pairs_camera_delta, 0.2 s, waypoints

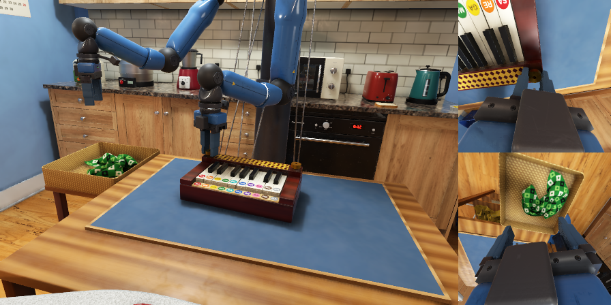R -470 -185 998, -3 94 34, -15 -34 93, 94. L -60 -6 894, -3 94 33, -77 -23 59, 27. Base. Camera 401, 3 -94 -33

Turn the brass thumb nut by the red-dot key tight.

R: position x=-1 y=+1 z=+0 | L: position x=-2 y=+0 z=-1 rotation rx=-1.5 ry=+45.7 rz=+16.3 grip=-27 | base forward=-1 left=+0 turn_left=+0.0
